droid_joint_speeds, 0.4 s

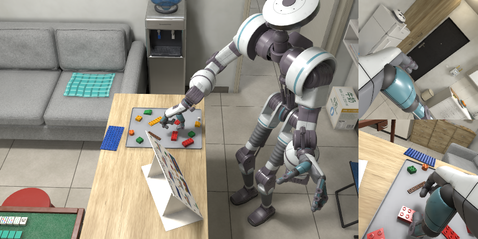R joints 10 42 -20 131 2 -84 82, 511 -280 62, 15 17 -97, 77 -64 0, 26, tips 24 26 133, 25 90 135, 9 55 93. L joints 31 17 35 138 -11 -78 94, 542 621 524, 96 21 -16, 22 -98 0, 119, tips 21 14 152, 30 -130 154, 6 -130 154. Torso joints 520. Base. Camera 1315 1077 1616, -39 -62 -68, -85 53 0

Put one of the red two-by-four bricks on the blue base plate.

[-0.04, -0.05, -0.05, 0.02, -0.11, -0.04, 0.03, 0.78, 0.000, 0.000, 0.000, 0.000, 0.000, 0.000, 0.000, 0.000, 0.000, 0.01, 0.00, 0.00, 0.00, 0.01, -0.01, 0.00, 0.00, 0.000, 0.000, 0.000, 0.000, 0.000, 0.000, 0.000, 0.000, 0.000, -0.002, 0.000, 0.000, 0.000]
